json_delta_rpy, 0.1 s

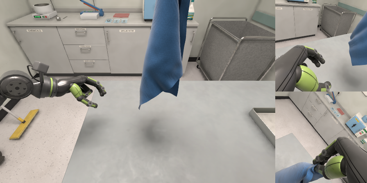R 460 -67 1383, 1 1 -100, 94 35 1, 0, tips 15 38 125, 26 47 125, 7 49 127, -10 43 56, -22 42 51. L 445 144 1005, -15 -70 -69, -97 24 -3, 45, tips 15 -17 124, 24 -77 125, 7 -77 125, -10 -40 66, -22 -40 59. Base. Head 0 42. Camera 106 2 1345, 74 0 -67, 0 -100 0

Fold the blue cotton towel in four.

{"left": {"position": {"x": 0.0, "y": -5.8, "z": 1.9}, "rotation": {"roll": -3.4, "pitch": 0.9, "yaw": 0.3}}}
